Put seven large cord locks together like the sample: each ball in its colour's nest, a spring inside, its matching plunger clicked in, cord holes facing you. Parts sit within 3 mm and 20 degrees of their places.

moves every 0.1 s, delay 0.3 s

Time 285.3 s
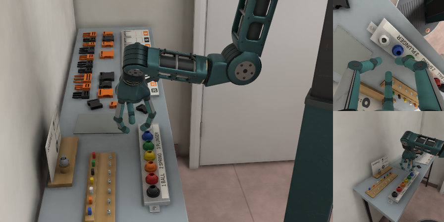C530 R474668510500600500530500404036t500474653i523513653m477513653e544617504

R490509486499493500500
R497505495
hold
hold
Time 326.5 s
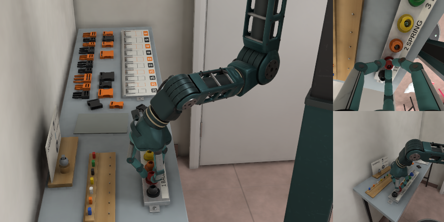C530 R490673465500600501600500491018t500484653i516509653m485509653e557618506

R500501500m507498497
R500503501m507498497
R500504501m507498497
Rm507498497
Rm506498497
Rm506498497
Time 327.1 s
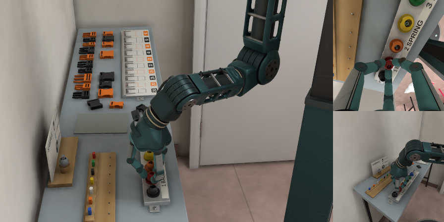C530 R490674465500600500600500491018t500484653i516509653m485509653e558618506

Rm506498497
Rt500502499i496497498m503499499
Rt500499500i499500500m500500501
Ri501501500m499500500
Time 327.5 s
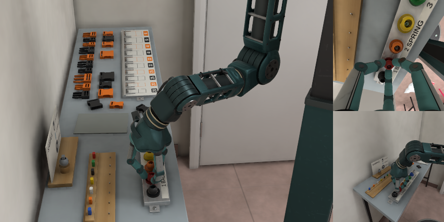C530 R490674465500600500600500491018t500484653i516509653m485509652e558618506

Rt500499500i502501500m498501500
Rt500498500
Rt500497500i502501500m497501500
Rt500494500i504502500m496502500
